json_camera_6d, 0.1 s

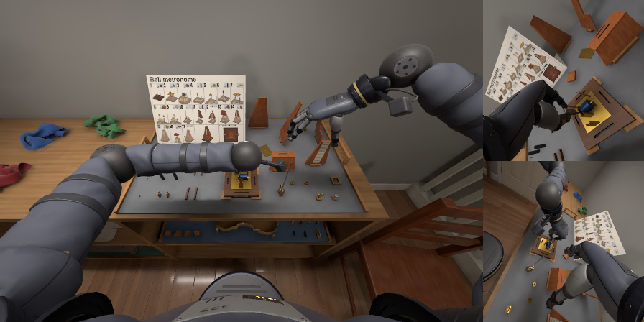R 200 -60 471, 0 64 77, -97 -19 16, 96, tips 15 -12 123, 21 106 124, 4 106 125, -13 107 122, -28 104 102. L -17 26 607, -26 58 77, -9 78 -62, 1, tips 16 -36 124, 16 -59 125, 6 -45 65, -10 -42 57, -22 -41 53. Base. Head 0 50. Camera 1410, 0 -64 -77
{"right": {"position": [0.200, -0.060, 0.471], "rotation": [-0.254, 0.741, -0.622, -0.967, -0.195, 0.163], "gripper": 0.096, "thumb": [0.015, -0.012, 0.123], "index": [0.021, 0.106, 0.124], "middle": [0.004, 0.106, 0.125], "ring": [-0.013, 0.107, 0.122], "little": [-0.028, 0.104, 0.102]}, "left": {"position": [-0.017, 0.026, 0.607], "rotation": [0.961, 0.229, 0.155, -0.085, 0.778, -0.622], "gripper": 0.001, "thumb": [0.016, -0.036, 0.124], "index": [0.016, -0.059, 0.125], "middle": [0.006, -0.045, 0.065], "ring": [-0.010, -0.042, 0.057], "little": [-0.022, -0.041, 0.053]}, "base": [0.000, 0.000, 0.000], "head": [0.002, 0.873]}

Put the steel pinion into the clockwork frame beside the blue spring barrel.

{"right": {"position": [0.200, -0.060, 0.472], "rotation": [-0.254, 0.741, -0.622, -0.967, -0.195, 0.163], "gripper": 0.096, "thumb": [0.015, -0.012, 0.123], "index": [0.021, 0.106, 0.124], "middle": [0.004, 0.106, 0.125], "ring": [-0.013, 0.107, 0.122], "little": [-0.028, 0.104, 0.102]}, "left": {"position": [-0.017, 0.037, 0.620], "rotation": [0.961, 0.230, 0.156, -0.085, 0.778, -0.622], "gripper": 0.000, "thumb": [0.016, -0.040, 0.123], "index": [0.016, -0.055, 0.124], "middle": [0.006, -0.045, 0.067], "ring": [-0.010, -0.041, 0.060], "little": [-0.022, -0.041, 0.053]}, "base": [0.000, 0.000, 0.000], "head": [0.004, 0.872]}
